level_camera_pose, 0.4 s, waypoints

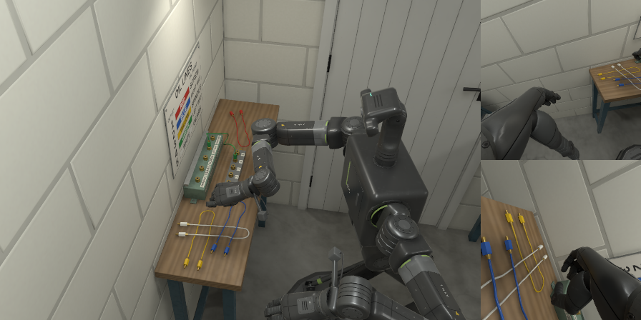R -73 1190 1031, -31 86 40, -94 -21 -27, 12, tips 17 28 106, 17 66 108, 7 43 74, -10 40 66, -21 39 60. L 131 1040 565, -3 94 34, 100 0 8, 96, tips 15 12 123, 21 -106 124, 4 -106 125, -13 -107 122, -28 -104 102. Base. Camera 1296, 0 69 73, 100 0 0
R482797508469586540406479473012t500500500i500500500m500500500r500500500l500500500 L533760391497594534600500508096t500500500i500500500m500500500r500500500l500500500 B500500500

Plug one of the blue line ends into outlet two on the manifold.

R486800496485599501401485504011r500500499
